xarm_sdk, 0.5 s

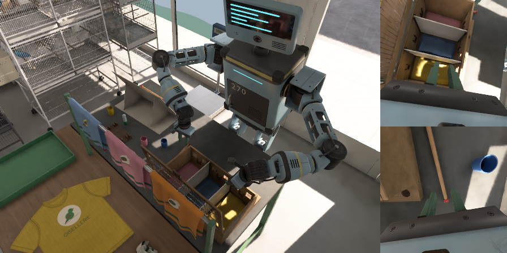R 399 -170 73, 9 2 -100, 17 -99 -1, 34. L 514 236 237, 0 -50 -87, -100 -1 1, 22. Base. Camera 1109 559 1242, -50 -48 -72, -69 72 0
right.set_servo_cartesian([398.9, -169.8, 72.8, -179.7, -5.3, 9.8])
right.set_gripper_position(261)
left.set_servo_cartesian([514.1, 235.7, 236.6, 179.5, -30.1, -89.4])
left.set_gripper_position(174)
base.move(0.0, 0.0, 0.0)

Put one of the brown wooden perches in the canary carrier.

right.set_servo_cartesian([399.4, -169.2, 61.7, -179.6, -5.5, 9.7])
left.set_servo_cartesian([514.1, 235.5, 236.8, 179.5, -30.1, -89.4])
base.move(0.0, -0.2, 0.0)
